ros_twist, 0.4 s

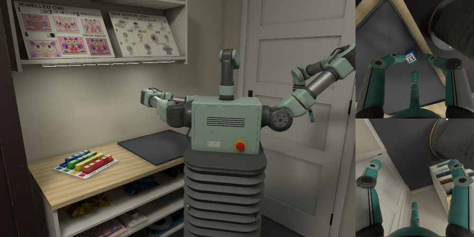R 347 -364 237, 0 0 -100, 0 100 0, 142, tips 0 -82 147, 71 41 147, -71 41 147. L 405 175 62, 0 0 -100, -66 -75 0, 45, tips 0 30 146, 27 -15 146, -26 -15 146. Base. Camera -1050 -6 584, 95 19 -25, 20 -98 -1

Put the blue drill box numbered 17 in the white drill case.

right_twist: {linear: {x: 0.000, y: 0.000, z: 0.000}, angular: {x: 0.00, y: 0.00, z: 0.00}}
right_gripper: {position: 0.142}
right_thumb: {thumb_x: 0.000, thumb_y: 0.000, thumb_z: 0.000}
right_index: {index_x: 0.000, index_y: 0.000, index_z: 0.000}
right_middle: {middle_x: 0.000, middle_y: 0.000, middle_z: 0.000}
left_twist: {linear: {x: -0.003, y: 0.003, z: 0.000}, angular: {x: 0.00, y: 0.00, z: 0.00}}
left_gripper: {position: 0.045}
left_thumb: {thumb_x: 0.000, thumb_y: 0.000, thumb_z: 0.000}
left_index: {index_x: 0.000, index_y: 0.000, index_z: 0.000}
left_middle: {middle_x: 0.000, middle_y: 0.000, middle_z: 0.000}
cmd_vel: {linear: {x: 0.000, y: 0.000}, angular: {z: 0.000}}
